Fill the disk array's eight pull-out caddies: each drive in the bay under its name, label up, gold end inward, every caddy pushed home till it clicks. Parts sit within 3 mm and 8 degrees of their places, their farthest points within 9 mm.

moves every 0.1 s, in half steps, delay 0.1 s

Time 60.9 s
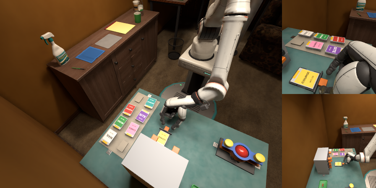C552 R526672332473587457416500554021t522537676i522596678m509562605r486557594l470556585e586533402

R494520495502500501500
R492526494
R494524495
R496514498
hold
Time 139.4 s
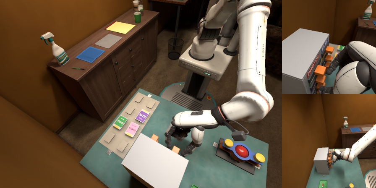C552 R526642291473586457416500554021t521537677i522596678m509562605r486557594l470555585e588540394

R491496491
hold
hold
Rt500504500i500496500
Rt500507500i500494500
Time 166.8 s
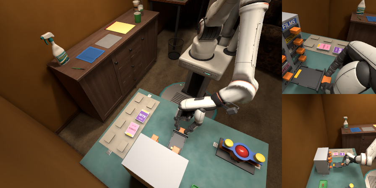C552 R539658318473586457416500554006t521547676i522585678m509564589r486560580l469560572e593531404

R441564547
R444562546
R457552537
R473540523
R487528514
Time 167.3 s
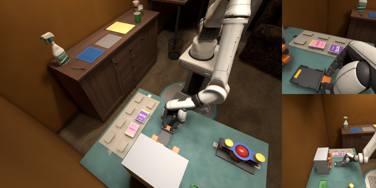C552 R525675329474587458415500553006t521547676i522585678m509564589r486560580l469560572e585536399

R495520506
hold
R501502503
R501498503
hold
Rt505536486i507465484
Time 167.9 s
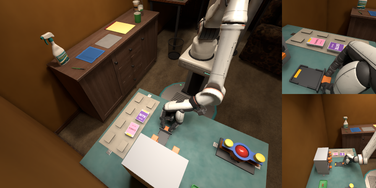C552 R525678330473587458416500554006t521547676i522585678m509564589r486560580l469560572e585537397

Rt501512497i502487496
Rt500499500i500501500
Rt500499500
Rt500499500i500502500
Rt500498500i500501500
Rt500495500i499505500m500499502r500499502l500499502
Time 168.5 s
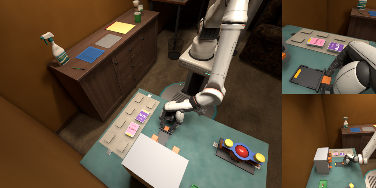C552 R525678330473587458416500554011t521544676i522588678m509564589r486560580l469560572e585537397

Rt500492500i499508500m500500503r500498506l500500504
Rt501493500i500506500m500498510r500498505l500498505
Rt501495500i500503500m500499507r500498509l501497508
R499496502t501497500i500502500m499499510l502496505
R499482502t500494500i500507500m499500507r500499506l501499503
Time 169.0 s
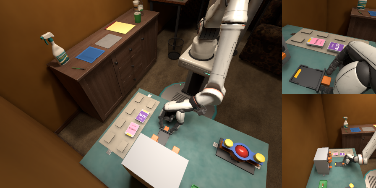C552 R525678330473587458416500554021t521536676i522595678m509562597r486557588l469557580e585537397

R500466504500498500500t500489501i500512500m499500507r500500503l501500502
R497460505503492504500t500489501i500511500r500500503l500500503
R492460507504482506500t500493500
R488472507506472510500
R484486510507466512500
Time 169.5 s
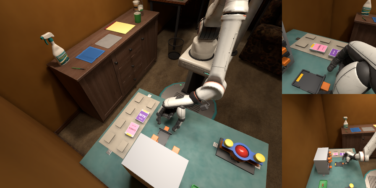C552 R523669331475587458410495542040t521524677i522609678m508562605r486557594l469556584e585532404

R484494510507464512500
R486494511506464514500
R486494511505466513500
R487496509503468513500
R487496509503470513500
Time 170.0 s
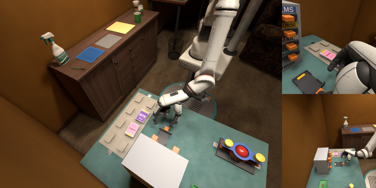C552 R519668333479587456402482510040t521524676i522609678m508562605r486557594l469556584e582530409

R488496510502470514500
R488496510500470513500
R487496509500470513500
R487494509498470513500
R487496509499472511500
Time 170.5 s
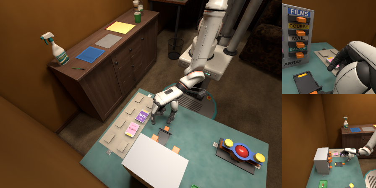C552 R516667334481586452406471484040t521524676i522609678m508562605r486557594l469556584e578529411

R486498511499472511500
R487496509497470510500
R487496509498470508500
R487496509498470508500
R485498508497472505500
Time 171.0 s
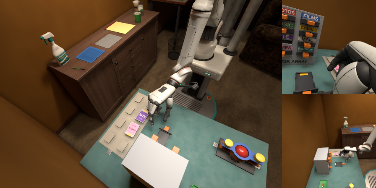C552 R513667336488584448417463459040t521524676i522609678m508562605r486557594l469556584e569530415

R485498508498472504500
R485498508498470504500
R485496508498472504500
R485498508500472504500
R485498508501472503500
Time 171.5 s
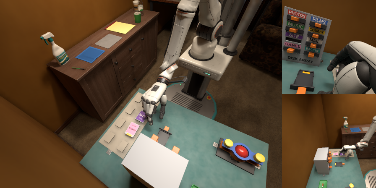C552 R510667337500584445434459437040t521524676i522609678m508562605r486557594l469556584e558533421

R485498508502470501500
R483496507502470501500
R483496507502468501500
R483496507502468501500
R483498507502466501500
